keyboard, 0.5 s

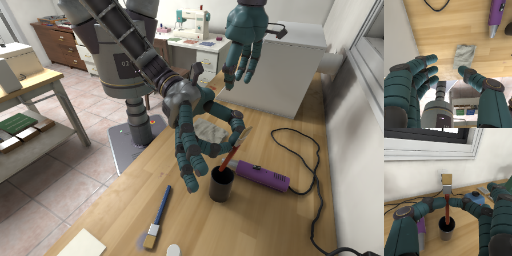R 101 313 297, 62 23 -75, -76 -7 -64, 5, tips 0 -19 208, 37 125 232, 0 13 211, -37 125 232. L 165 297 644, -4 100 3, -53 0 -85, 60, tips 0 45 232, 37 -43 235, 0 -43 235, -37 -43 234. Camera 1384, 1 65 76, 100 -1 0

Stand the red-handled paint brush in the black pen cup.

R> d4 f59 w7 x5 L> x1
